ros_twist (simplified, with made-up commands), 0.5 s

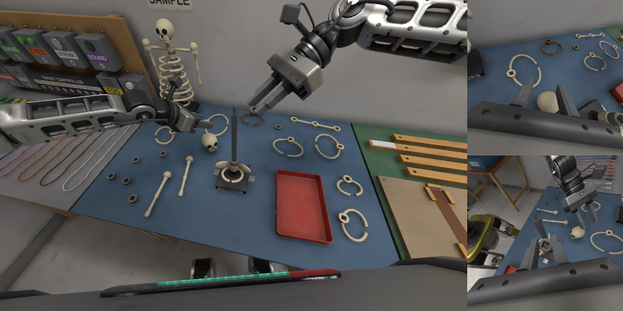R 409 -76 261, -22 73 -65, 96 29 0, 25. L 533 67 119, 48 -59 -64, -77 -64 1, 45. Base. Head -4 53. Camera 114 -5 470, 60 -4 -80, -7 -100 0

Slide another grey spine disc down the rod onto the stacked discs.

right_twist: {linear: {x: -0.045, y: 0.088, z: 0.078}, angular: {x: 0.00, y: -0.01, z: -0.08}}
right_gripper: {position: 0.000}
left_twist: {linear: {x: 0.171, y: 0.050, z: -0.088}, angular: {x: 0.01, y: 0.00, z: 0.40}}
left_gripper: {position: 0.045}
cmd_vel: {linear: {x: 0.000, y: 0.000}, angular: {z: 0.000}}
head: {pan: 0.00, tilt: 0.00}
